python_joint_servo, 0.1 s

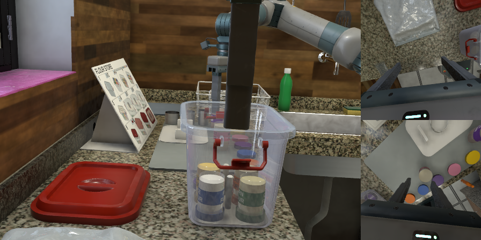R joints 119 45 -114 119 -74 78 -73, 516 -226 150, 0 0 -100, -63 -78 0, 63. L joints 148 72 -125 95 -72 109 -159, 481 555 310, 0 0 -100, 0 -100 0, 128. Torso joints 629. Base. Camera 485 1005 392, 13 -96 -23, -99 -14 4
right.servo_j([2.072, 0.793, -1.982, 2.083, -1.290, 1.366, -1.271])
right.gripper.move(0.063)
left.servo_j([2.577, 1.251, -2.178, 1.653, -1.253, 1.905, -2.777])
left.gripper.move(0.128)
torso.move(0.629)
base.move(0.000, 0.000, 0.000)

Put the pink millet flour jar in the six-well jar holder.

right.servo_j([2.058, 0.836, -1.998, 2.091, -1.321, 1.367, -1.299])
left.servo_j([2.576, 1.252, -2.179, 1.653, -1.255, 1.904, -2.778])
